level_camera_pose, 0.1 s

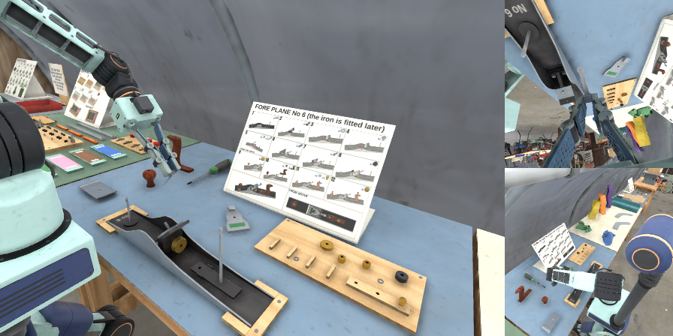R -187 264 590, 56 71 -42, 60 0 80, 13. Base. Camera 423, 2 41 91, 100 -4 0
R453566397556571458560500580013 B500500500

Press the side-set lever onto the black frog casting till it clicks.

R453566397556571458560500580000 B484475500
